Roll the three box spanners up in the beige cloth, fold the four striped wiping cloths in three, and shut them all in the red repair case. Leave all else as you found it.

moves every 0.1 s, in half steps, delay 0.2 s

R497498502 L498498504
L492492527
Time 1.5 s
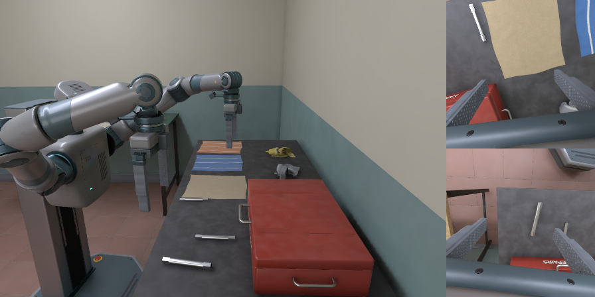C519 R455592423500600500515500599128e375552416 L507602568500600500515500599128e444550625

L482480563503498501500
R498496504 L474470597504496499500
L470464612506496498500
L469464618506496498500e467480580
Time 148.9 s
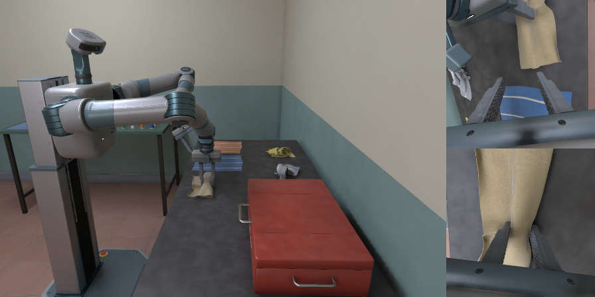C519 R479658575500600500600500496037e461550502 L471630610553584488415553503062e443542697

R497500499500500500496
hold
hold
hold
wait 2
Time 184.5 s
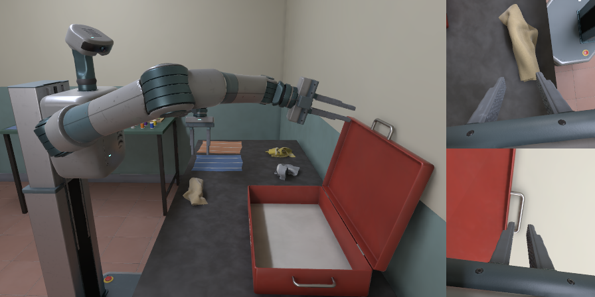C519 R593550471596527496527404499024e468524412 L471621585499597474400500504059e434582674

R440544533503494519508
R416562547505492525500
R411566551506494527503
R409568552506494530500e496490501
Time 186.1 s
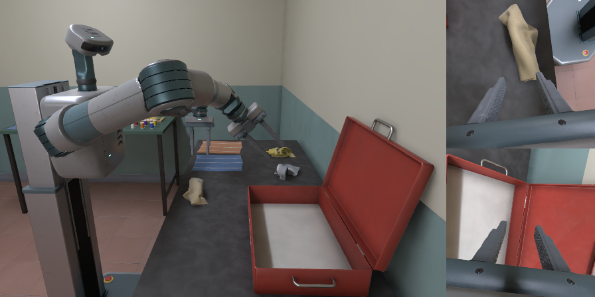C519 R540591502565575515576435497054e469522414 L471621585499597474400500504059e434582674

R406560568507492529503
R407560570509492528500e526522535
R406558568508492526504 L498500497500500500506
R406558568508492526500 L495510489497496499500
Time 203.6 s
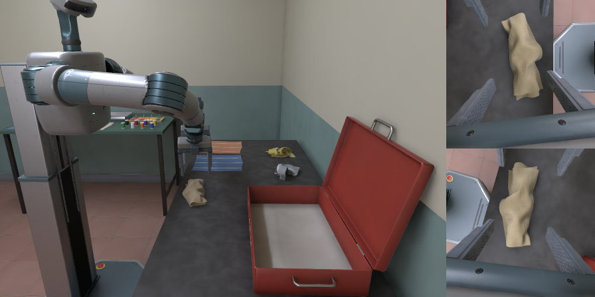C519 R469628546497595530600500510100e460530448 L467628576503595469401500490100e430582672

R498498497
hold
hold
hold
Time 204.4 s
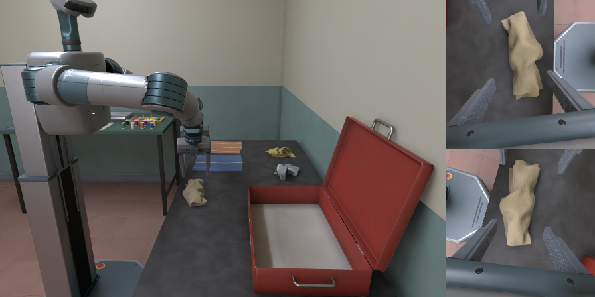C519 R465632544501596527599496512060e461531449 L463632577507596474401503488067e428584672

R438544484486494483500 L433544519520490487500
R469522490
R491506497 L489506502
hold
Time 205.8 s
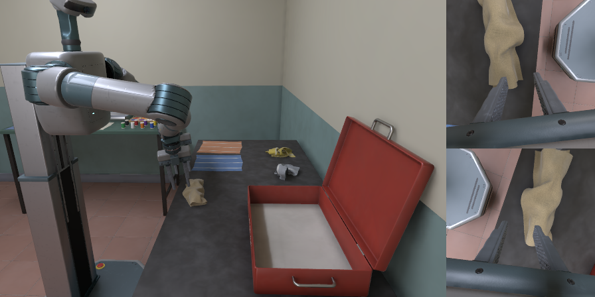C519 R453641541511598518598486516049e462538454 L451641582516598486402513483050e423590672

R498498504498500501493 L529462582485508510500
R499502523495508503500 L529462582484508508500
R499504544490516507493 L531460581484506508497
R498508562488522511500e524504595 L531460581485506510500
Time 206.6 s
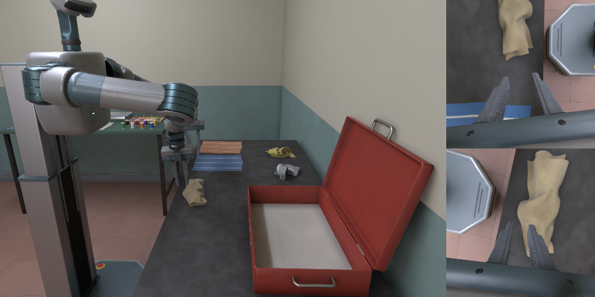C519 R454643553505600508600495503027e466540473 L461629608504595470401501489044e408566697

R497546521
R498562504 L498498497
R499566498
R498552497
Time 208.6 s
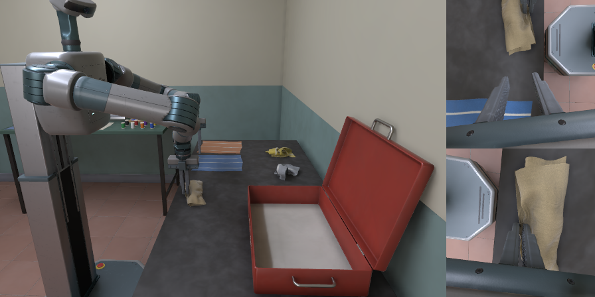C519 R455658559501600503600499496007e465551482 L461629609503595469401500490044e407565697

R502506496502500499500
hold
hold
hold
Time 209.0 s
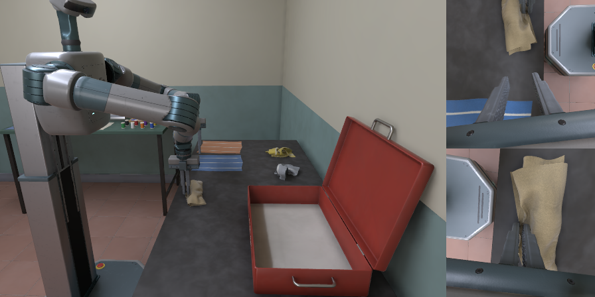C519 R456658559501600504600499496007e465551482 L461629609503595469401500490044e407565697

R499488496500500500500
R499470496
R501456497
R502448499499500503500
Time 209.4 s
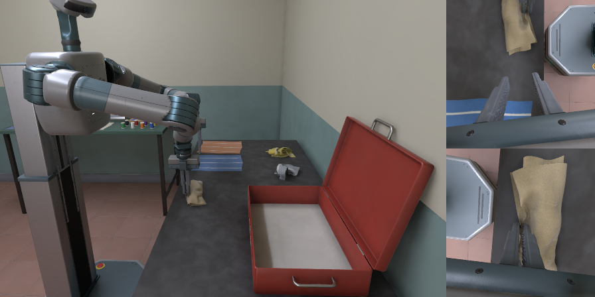C519 R456656559501600504600499496002e465550481 L461629609503595469401500490044e407565697

R510438500499496506500
R522432500501492509500
R533428499501490512500
R538428499501488512500
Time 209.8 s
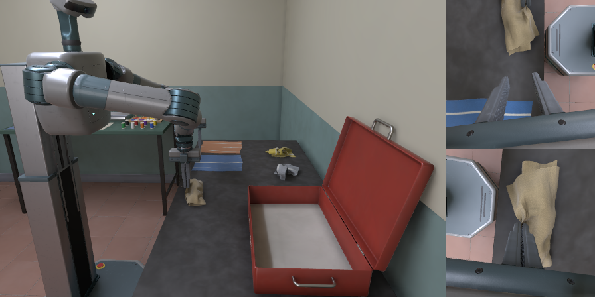C519 R459645559498600504600502499002e466543480 L461628609503595469401500490044e407565697

R546440500501488512500
R555452499501488512500
R560464500499490513500
R560470500498490511500
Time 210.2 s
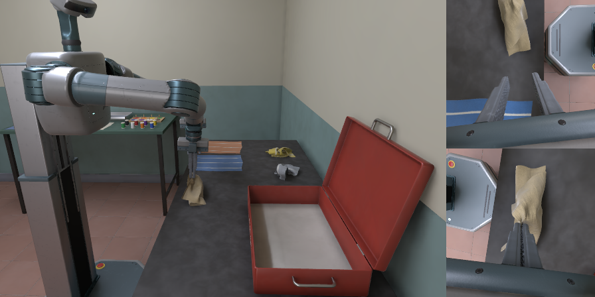C519 R466636559491600503600509505002e467537478 L461629609503595469401500490044e407565697

R542478501500492507500
hold
hold
hold
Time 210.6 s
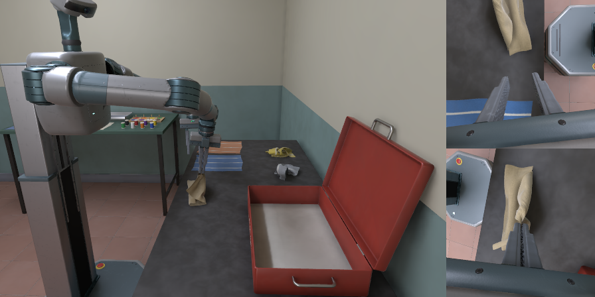C519 R474632560486599502599514510002e467536480 L461629609503595469401500490044e407565697

hold
hold
hold
hold
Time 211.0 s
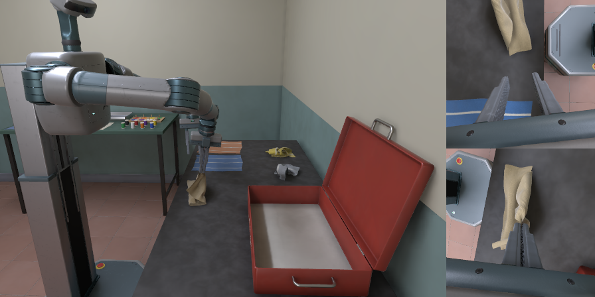C519 R474632560486599502599514510002e467536479 L461629609503595469401500490044e407565697

hold
hold
hold
hold
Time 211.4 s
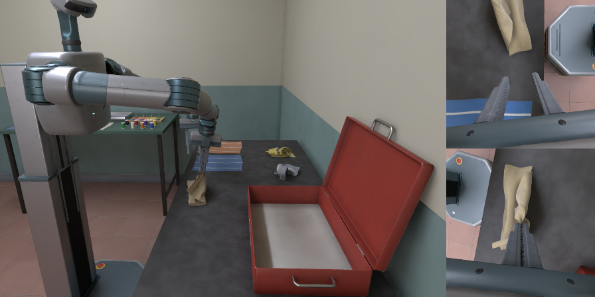C519 R474632560486599502599514510002e467536479 L461629609503595469401500490044e407565697

hold
R523504501503500501500 L518498498
R547510505507500500500 L537498497
R567516506510498500500 L553498496
R571522505513498501500 L557498495
R568534504510500500500 L557498495
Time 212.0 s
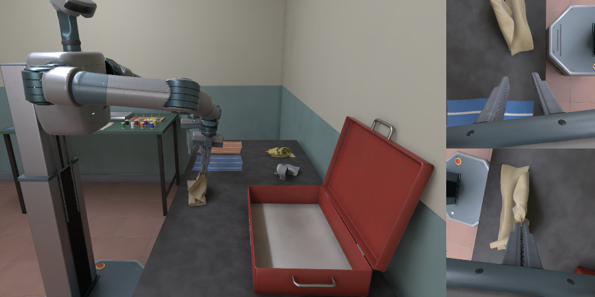C519 R479633560486599504599514510002e467539480 L465629609503595469401500490044e410566696

R564548505509500499500 L557498495
R559560506507500500500 L555498496
R558564504506500498500 L553498496
R550562502 L537498497
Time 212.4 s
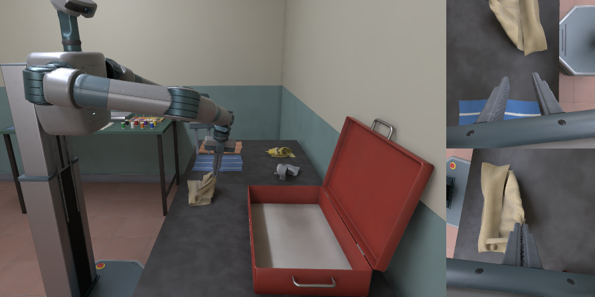C519 R491640562484598510598514512002e466546483 L475629609503595469401500490044e416568692

R540556502
R532550500 L503498498
R524544500
R516532499
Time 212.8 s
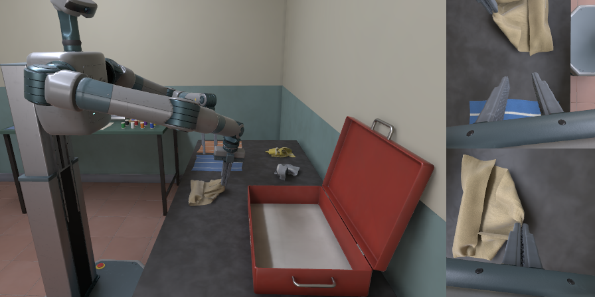C519 R499651563484598512598514512002e464555489 L481629609503595469401500490044e419569689

hold
hold
hold
hold
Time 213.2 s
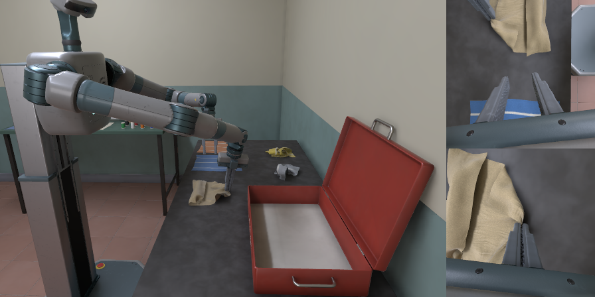C519 R502656563485598512598514512002e463558492 L481629609503595469401500490044e419569689

hold
hold
R501498497
hold
hold
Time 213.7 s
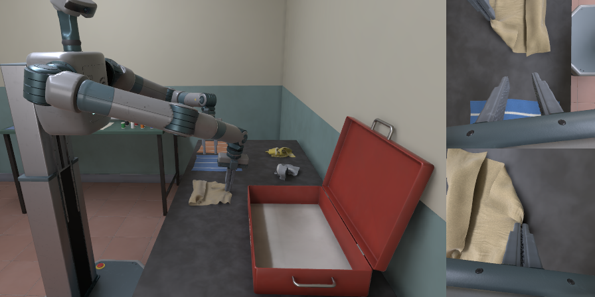C519 R502656563485598512598514512002e463558492 L481629609503595469401500490044e419569689

hold
hold
R502500499498500497500
R504504499494500492522
R504504499
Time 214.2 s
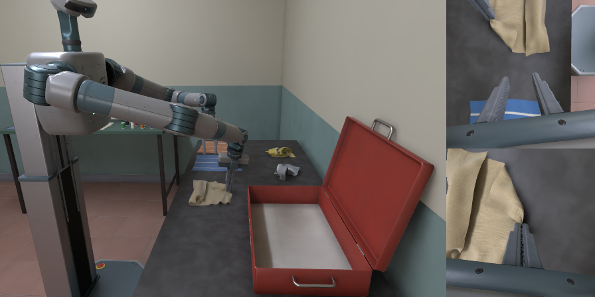C519 R502656563485598512598514512002e463558492 L481629609503595469401500490044e419569689

R502502499
hold
hold
hold
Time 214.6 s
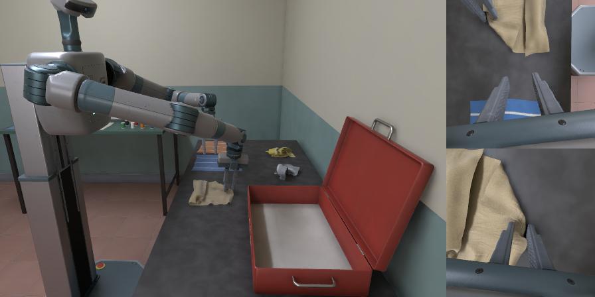C519 R503657563488599509599510512024e463557493 L481629609503595469401500490044e419569689

R497490499
R498460497499500496500e508470490
R497428488500500493506e513442462
R491422458502504492500
R483438425503508493507 L497500492
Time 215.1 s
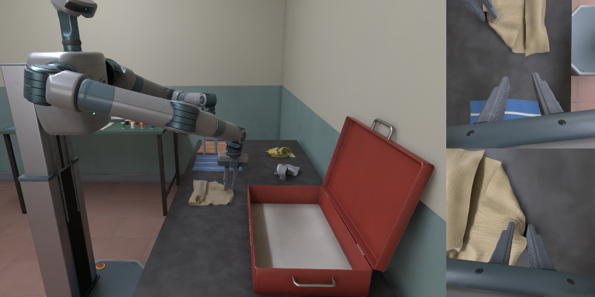C519 R504650562491599509599507512030e464553491 L481629609503595469401500490044e419569689

R478456404505512497500 L506510462506500501500
R477462395505512497507 L514522428513498501500
R477464395506512498500 L521532399518496502500
R478466399504512499500 L522534391520496501500
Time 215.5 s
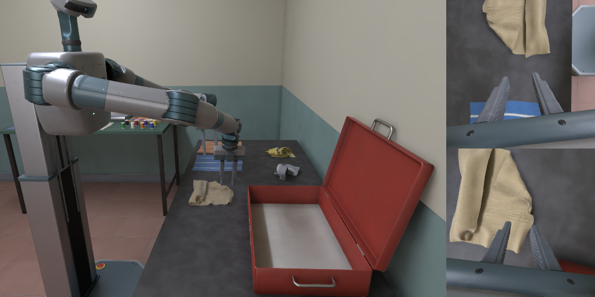C519 R501643549495599512600504506044e465544471 L482631604503596472401500490044e423572685

R483476429 L521536389520496501500
R488486465 L520534397520496501500
L514524428
R497498499500500500500
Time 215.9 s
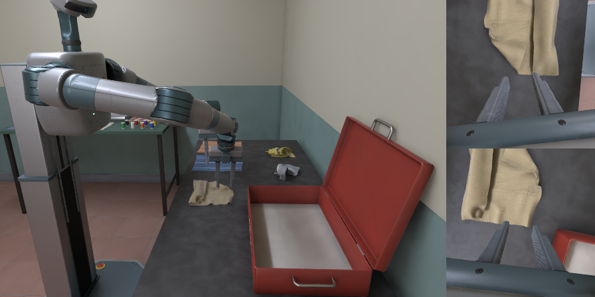C519 R498638535497599514600503501044e462540457 L486637585502599483401500487044e437579667

R497498499
L496498498
hold
hold
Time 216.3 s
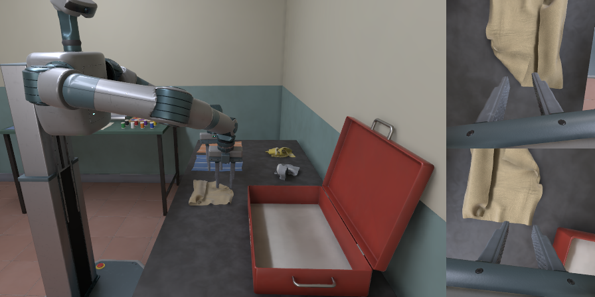C519 R498638535497599514600503501044e462540456 L488639581502599486401500486044e441580662

L499498498
hold
hold
L499498498
hold
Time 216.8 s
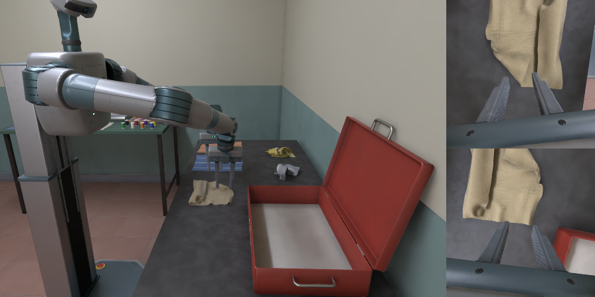C519 R498638535496599514600503501044e462540456 L488639581502599486401500486044e441580662

L499498498
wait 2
R502496474 L496504491504488499500
R505492451 L493512483507474500497
R508490429 L490518475508466502500
R508490429e485492457 L491520472508462502500
R506494448e489490469 L492520474508462502500
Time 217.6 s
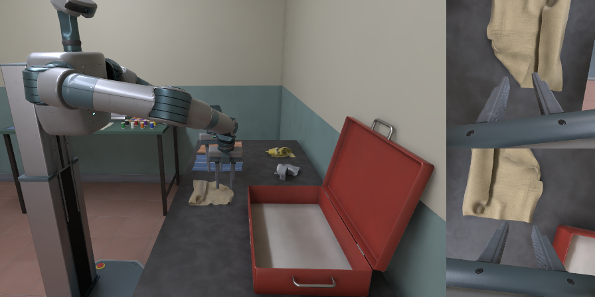C519 R499638531497599514600503501044e461539451 L487640579503599488402500478041e442582658

Re496498491 L490520475508462502497
L491520477508462502500
L491524477508464502500
L492548484506474501500
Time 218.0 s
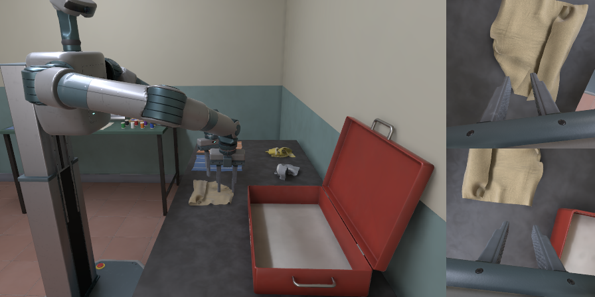C519 R500637523496599514600503501044e459538447 L486644575503600494410500457038e443585652

L494570492
L496566498
L498544501502500499500
L500522500
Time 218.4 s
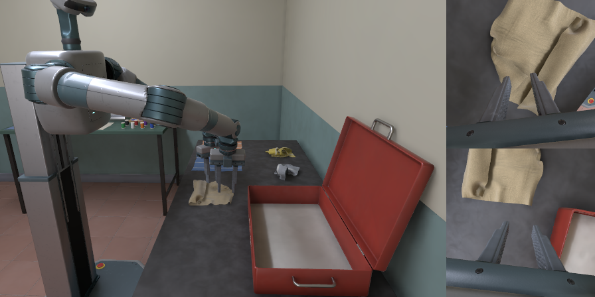C519 R500637523496599514600503501044e459538447 L485653572503600497417501444038e441590648

L500516500
hold
L497504499500500500493
L498500501
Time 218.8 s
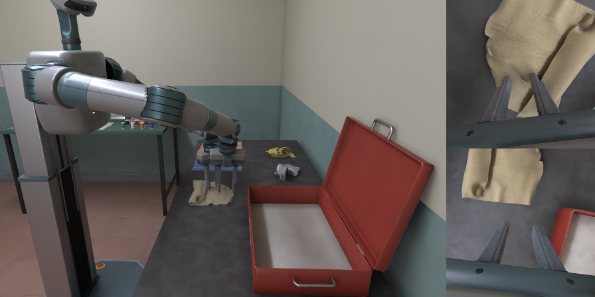C519 R500637523497599514600503501044e459538447 L485658572503600498417502444038e440591647

L501498502500500500490
L502498503500500500495
L505498504500500500492
L505498504
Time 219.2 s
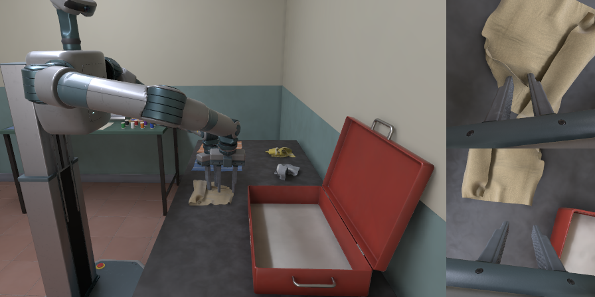C519 R500637523497599514600503501044e459538447 L486658572503600498417502444026e440591647

L505498504500500500495
L503498505
L503498505500500500495
L505498504
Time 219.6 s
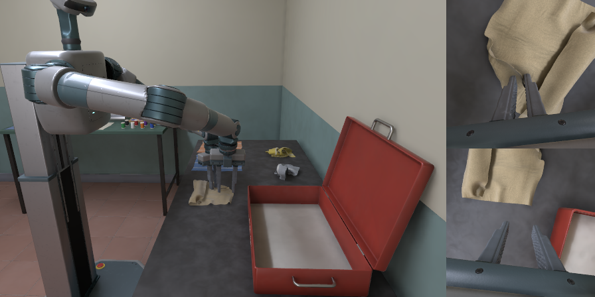C519 R500637523496599514600503501044e459538447 L487658573503600498417501444015e441591647

L505498504499500498497
L505498504
L503498505500500500495
L502498503500500500500
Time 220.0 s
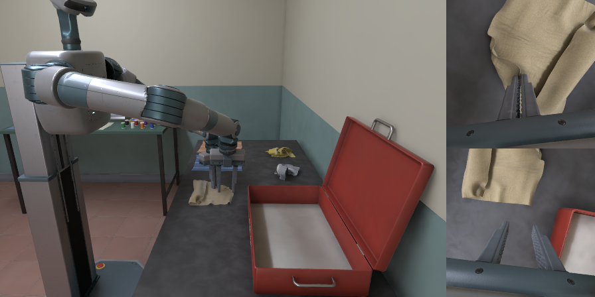C519 R500637523496599514600503501044e459538447 L488658574503600498417501444004e441591648

L504498502
hold
hold
hold
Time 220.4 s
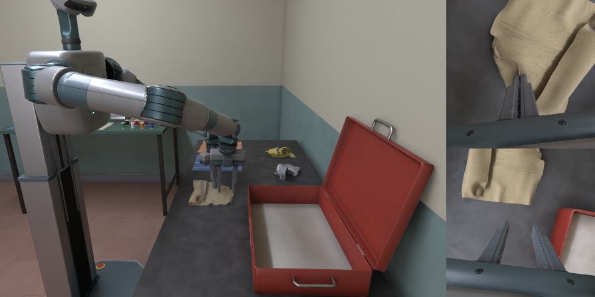C519 R500637523496599514600503501044e459538447 L488658574503600498417501444002e441590648

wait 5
L502484503498500504500
L504470507496500508500
L510458510492500510500
L510456510492500513500
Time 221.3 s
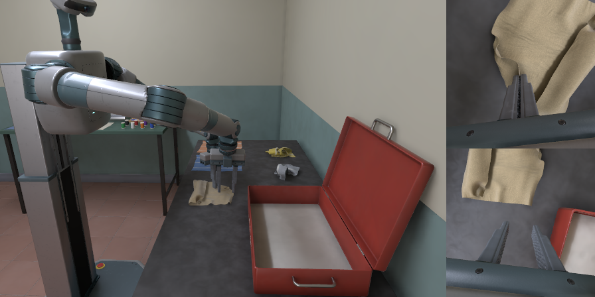C519 R500637523496599514600503501044e459538447 L489657574502600497417500444002e441589648

L521462517492500513500
L531468525490500514500
L540474531490500514500
L542480534490500514500
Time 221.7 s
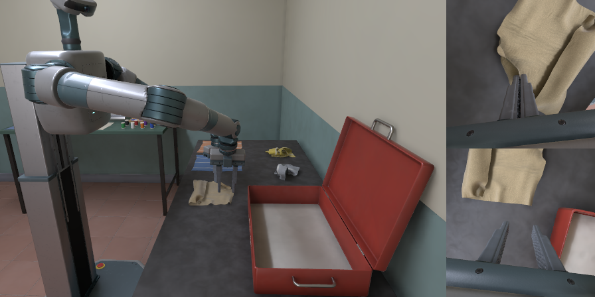C519 R500637523497599514600503501044e459538447 L492650577495600492417492445002e444585650

L542496534492500513500
L540514534493500512500
L537526530493500512500
L536530529492500510500
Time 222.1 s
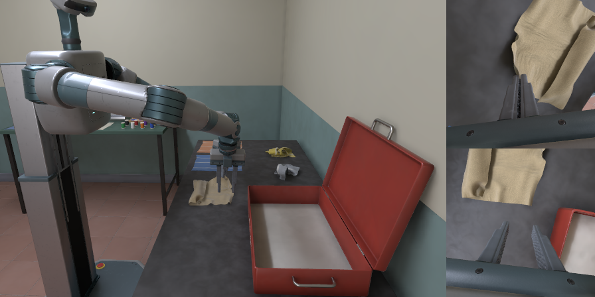C519 R500637523497599514600503501044e459538447 L499648583487598487418481445002e446582650

L529526521
L520524515
L512522511500500500500
L510520508
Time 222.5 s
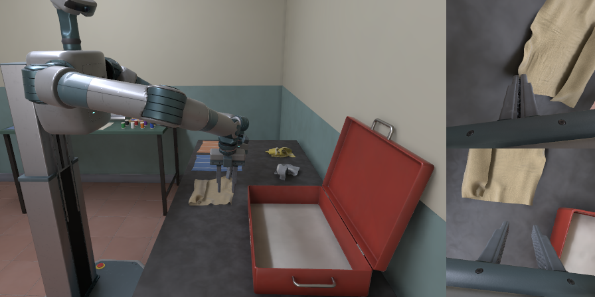C519 R500637523497599514600503501044e459538447 L506654587481597483420474446002e448582647

L506514505
hold
hold
hold
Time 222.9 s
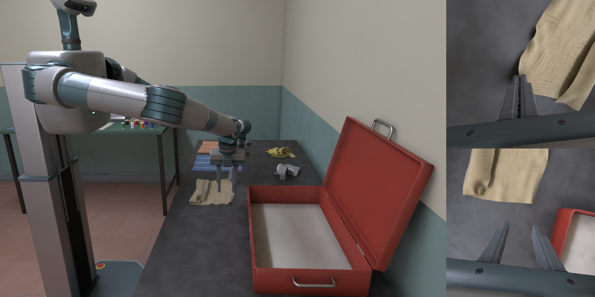C519 R500637523497599514600503501044e459538447 L507657589480597483420474446002e448582645

hold
hold
R501522523494502499500 L497498499502510496500
R504546545492506498500 L496498501503520491500
R505566564489508498500 L496498501504528488500
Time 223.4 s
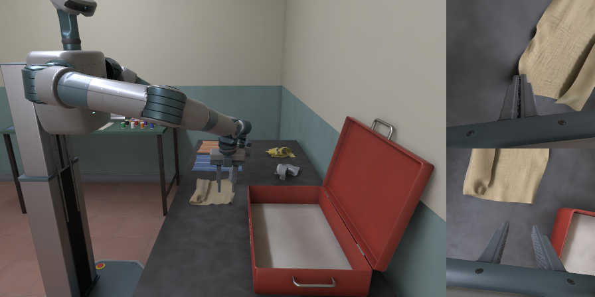C519 R501638523497599514600503501044e460538448 L507657589481597483419475447002e448582645

R507570568489510498500 L495498503504532488500
R507568568488510496500 L496496501504532488500
R505566564488510496500 L494496499504532488500
R503550544 L494496499503530486500
